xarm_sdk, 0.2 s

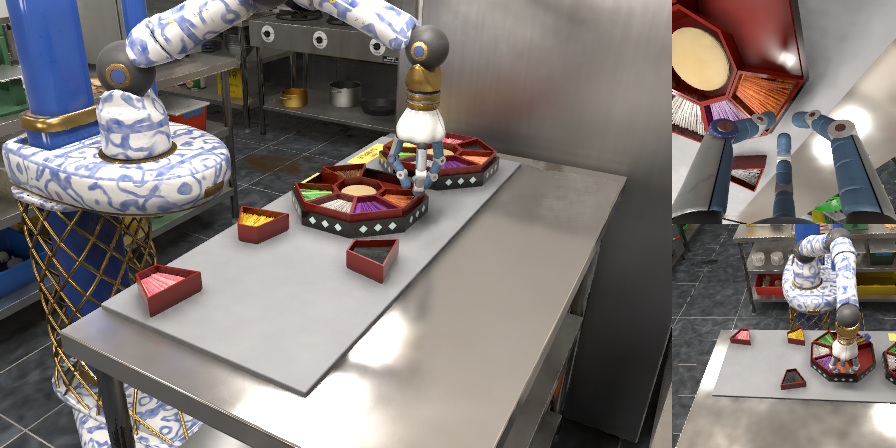R 629 153 94, -1 0 -100, 100 -1 -1, 22, tips 0 -19 146, 16 10 146, -16 10 147. Base. Camera 1044 -851 549, -45 77 -45, 86 51 0
arm.set_servo_cartesian([628.6, 152.6, 94.2, -179.1, 0.0, 89.7])
arm.set_gripper_position(133)
arm.move_thumb(0.0, -19.1, 146.3)
arm.move_index(16.1, 10.1, 146.1)
arm.move_middle(-16.5, 9.7, 146.5)
base.move(0.0, 0.0, 0.0)

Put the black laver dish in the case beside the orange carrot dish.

arm.set_servo_cartesian([634.7, 124.9, 105.9, -179.1, 0.1, 91.2])
arm.set_gripper_position(135)
arm.move_thumb(0.0, -19.4, 147.1)
arm.move_index(16.0, 9.9, 146.2)
arm.move_middle(-16.7, 9.8, 146.5)
base.move(0.0, 0.1, 0.0)
